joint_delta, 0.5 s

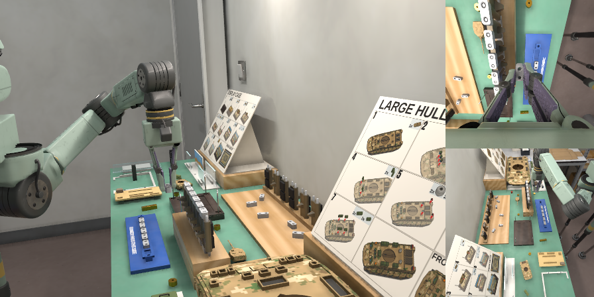R joints -57 110 59 120 57 104 17, 564 -60 985, 1 0 -100, -100 0 -1, 14. Torso joints 566. Base. Camera 459 -1035 1275, 24 95 -22, 96 -26 -6

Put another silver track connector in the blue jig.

R463440565680557411418486 B500500500
